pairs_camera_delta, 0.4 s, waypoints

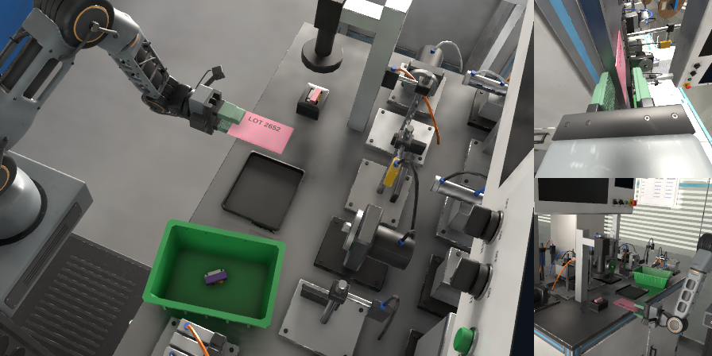R -65 -123 1129, 92 37 -16, 7 -54 -84, 31. Camera 1769, 6 -53 -85

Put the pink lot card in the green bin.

position x=+0 y=+0 z=+0 rotation rx=+0.5 ry=-0.1 rz=+0.0 grip=-31
